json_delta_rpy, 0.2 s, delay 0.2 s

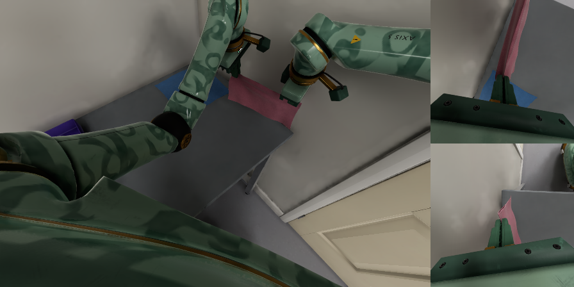R 556 -32 196, 33 -9 -94, -91 24 -34, 2. L 605 160 196, 31 -8 -95, -92 23 -32, 2. Base. Camera 122 27 579, 48 20 -86, 39 -92 0

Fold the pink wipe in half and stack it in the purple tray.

{"right": {"position": {"x": 0.3, "y": -0.5, "z": 0.0}, "rotation": {"roll": -0.1, "pitch": 0.0, "yaw": 0.2}, "grip": 0.00}, "left": {"position": {"x": 0.1, "y": -0.4, "z": 0.1}, "rotation": {"roll": 0.0, "pitch": -0.2, "yaw": 0.0}, "grip": 0.00}}
